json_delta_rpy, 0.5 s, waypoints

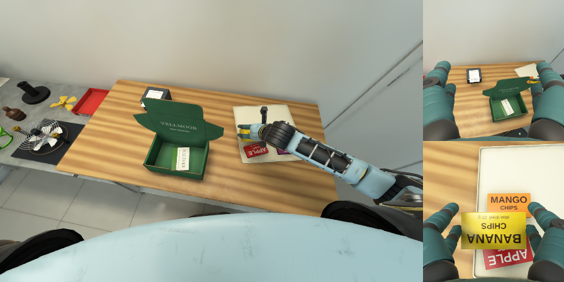R 470 -215 92, 62 4 -79, -1 -100 -5, 93, tips 19 -55 131, 19 54 131, -19 56 131, -19 -56 131. L 367 321 562, 79 -48 -39, -46 -88 13, 112, tips 19 66 131, 19 -66 131, -19 -66 131, -19 66 131. Base. Head -5 60. Camera 118 -6 648, 49 -5 -87, -9 -100 0

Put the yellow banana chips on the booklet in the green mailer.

{"right": {"position": {"x": -81.1, "y": 93.2, "z": 14.3}, "rotation": {"roll": -2.4, "pitch": 1.1, "yaw": 8.5}, "thumb": {"thumb_x": 0.0, "thumb_y": -0.3, "thumb_z": -0.3}, "index": {"index_x": 0.0, "index_y": 0.3, "index_z": -0.1}, "middle": {"middle_x": 0.0, "middle_y": -9.1, "middle_z": 1.0}, "ring": {"ring_x": 0.0, "ring_y": 8.9, "ring_z": 0.9}}, "left": {"position": {"x": -0.2, "y": 0.3, "z": 0.0}, "index": {"index_x": 0.0, "index_y": -0.1, "index_z": 0.0}, "middle": {"middle_x": 0.0, "middle_y": -0.1, "middle_z": -0.1}, "ring": {"ring_x": 0.0, "ring_y": 0.1, "ring_z": 0.0}}, "base": {"forward": -0.1, "left": -0.1, "turn_left": 0.0}}
